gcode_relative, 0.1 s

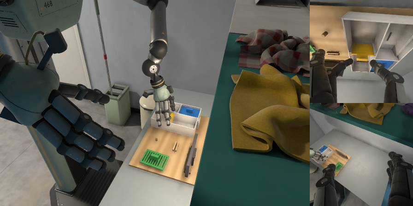R 496 -393 492, 68 36 -64, 52 -85 8, 126, tips 0 -75 145, 23 74 147, 0 74 147, -23 74 147. L 494 123 96, 42 -4 -91, 7 100 -1, 41, tips 0 31 145, 23 -90 139, 0 -28 147, -23 -94 137. Base. Camera 658 -608 726, -25 75 -61, 95 31 0

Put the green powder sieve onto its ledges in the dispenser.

T2 G91 G1 X0.0 Y-9.4 Z8.3 A0.0 B0.0 C-3.5 S48.4
T2 M100 (index) 0.0 -3.0 -2.5
T2 M100 (ring) 0.0 -3.5 -3.0
